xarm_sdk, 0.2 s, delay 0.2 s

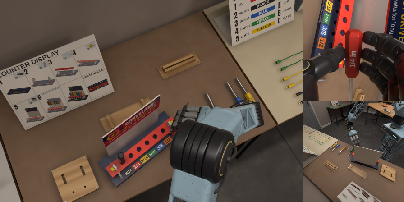R 659 125 1001, -18 75 -64, 28 66 70, 23, tips 0 -24 175, 30 22 178, 0 22 177, -30 22 178. Base. Camera 207 113 2275, 38 11 -92, 30 -95 1
arm.set_servo_cartesian([658.6, 125.4, 1000.5, 132.3, -19.2, 176.6])
arm.set_gripper_position(128)
arm.move_thumb(0.0, -24.3, 175.2)
arm.move_index(30.3, 21.8, 177.6)
arm.move_middle(0.0, 21.8, 177.4)
arm.move_ring(-30.3, 21.8, 177.5)
base.move(0.0, 0.0, 0.0)

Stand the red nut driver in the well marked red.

arm.set_servo_cartesian([586.2, 208.1, 1029.0, 125.3, -44.6, 170.8])
arm.set_gripper_position(45)
arm.move_thumb(0.0, -3.1, 166.6)
arm.move_index(30.3, 10.1, 173.7)
arm.move_middle(0.0, 11.1, 173.7)
arm.move_ring(-30.3, 10.1, 173.7)
